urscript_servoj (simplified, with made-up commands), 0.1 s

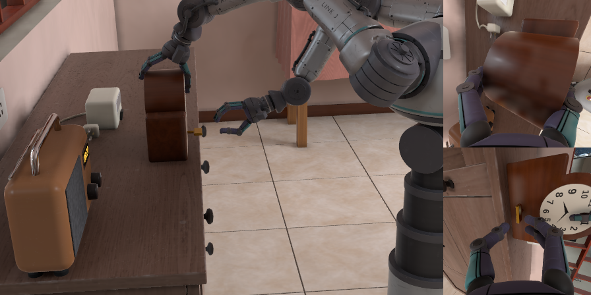R joints 105 -13 34 82 -23 36 -19, 421 139 46, 60 73 -34, 21 27 94, 18, tips 0 -15 96, 8 15 97, -8 15 97. L joints 127 -16 -28 68 32 -38 30, 506 223 147, 47 19 -86, -54 -70 -46, 83, tips 0 57 91, 8 -41 97, -8 -42 97. Torso joints 253. Camera -497 1123 539, 63 -68 -38, -74 -67 -4
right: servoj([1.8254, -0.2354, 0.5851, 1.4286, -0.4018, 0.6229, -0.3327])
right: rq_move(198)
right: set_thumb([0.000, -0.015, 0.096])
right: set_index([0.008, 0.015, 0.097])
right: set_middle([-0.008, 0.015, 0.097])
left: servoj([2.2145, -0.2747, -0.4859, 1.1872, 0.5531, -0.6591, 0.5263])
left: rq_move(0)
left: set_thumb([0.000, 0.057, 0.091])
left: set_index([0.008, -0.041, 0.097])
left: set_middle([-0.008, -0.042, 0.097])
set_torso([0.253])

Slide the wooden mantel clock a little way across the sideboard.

right: servoj([1.7146, -0.2525, 0.6399, 1.2588, -0.3983, 0.5327, -0.4069])
right: set_thumb([0.000, -0.016, 0.096])
left: servoj([2.2280, -0.2145, -0.4443, 1.1615, 0.5655, -0.6968, 0.4788])
left: set_middle([-0.008, -0.041, 0.097])
